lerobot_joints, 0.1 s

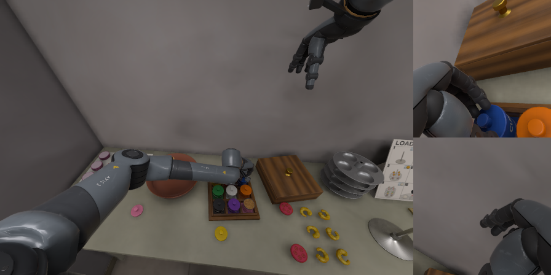R joints 85 70 -40 89 -103 96 -145, 577 -187 578, 0 0 -100, 100 0 0, 96, tips 17 -13 122, 29 106 123, 6 107 125, -18 107 121. L joints 62 22 -88 79 39 -39 49, 578 -114 77, -1 0 -100, -74 68 1, 28, tips 17 -25 123, 26 -69 125, 6 -69 124, -13 -40 66. Torso joints 812. Base. Camera 133 11 724, 73 10 -67, 14 -99 0
{"right_j1.pos": 84.8, "right_j2.pos": 69.9, "right_j3.pos": -39.9, "right_j4.pos": 89.0, "right_j5.pos": -102.7, "right_j6.pos": 95.9, "right_j7.pos": -145.1, "right_grip.pos": 100, "right_thumb_x.pos": 16.8, "right_thumb_y.pos": -12.7, "right_thumb_z.pos": 121.9, "right_index_x.pos": 29.1, "right_index_y.pos": 106.0, "right_index_z.pos": 123.5, "right_middle_x.pos": 5.6, "right_middle_y.pos": 107.0, "right_middle_z.pos": 124.6, "right_ring_x.pos": -18.0, "right_ring_y.pos": 106.8, "right_ring_z.pos": 121.1, "left_j1.pos": 62.3, "left_j2.pos": 22.0, "left_j3.pos": -88.2, "left_j4.pos": 78.5, "left_j5.pos": 39.2, "left_j6.pos": -38.8, "left_j7.pos": 49.1, "left_grip.pos": 29, "left_thumb_x.pos": 17.0, "left_thumb_y.pos": -24.5, "left_thumb_z.pos": 123.1, "left_index_x.pos": 25.5, "left_index_y.pos": -69.1, "left_index_z.pos": 124.9, "left_middle_x.pos": 5.6, "left_middle_y.pos": -69.0, "left_middle_z.pos": 124.2, "left_ring_x.pos": -13.1, "left_ring_y.pos": -40.4, "left_ring_z.pos": 66.4, "t1.pos": 812.4, "forward.pos": 0.0, "left.pos": 0.0, "turn_left.pos": 0.0}

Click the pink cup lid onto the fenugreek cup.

{"right_j1.pos": 84.7, "right_j2.pos": 69.9, "right_j3.pos": -39.9, "right_j4.pos": 89.0, "right_j5.pos": -102.7, "right_j6.pos": 95.9, "right_j7.pos": -145.1, "right_grip.pos": 100, "right_thumb_x.pos": 16.8, "right_thumb_y.pos": -12.7, "right_thumb_z.pos": 121.9, "right_index_x.pos": 29.1, "right_index_y.pos": 105.9, "right_index_z.pos": 123.5, "right_middle_x.pos": 5.6, "right_middle_y.pos": 107.0, "right_middle_z.pos": 124.6, "right_ring_x.pos": -18.0, "right_ring_y.pos": 106.8, "right_ring_z.pos": 121.1, "left_j1.pos": 62.7, "left_j2.pos": 22.4, "left_j3.pos": -88.0, "left_j4.pos": 79.3, "left_j5.pos": 39.5, "left_j6.pos": -39.3, "left_j7.pos": 49.0, "left_grip.pos": 30, "left_thumb_x.pos": 17.1, "left_thumb_y.pos": -24.4, "left_thumb_z.pos": 123.1, "left_index_x.pos": 25.6, "left_index_y.pos": -69.5, "left_index_z.pos": 125.0, "left_middle_x.pos": 5.6, "left_middle_y.pos": -69.6, "left_middle_z.pos": 124.2, "left_ring_x.pos": -13.2, "left_ring_y.pos": -40.4, "left_ring_z.pos": 66.5, "t1.pos": 812.5, "forward.pos": 0.1, "left.pos": 0.0, "turn_left.pos": 0.0}
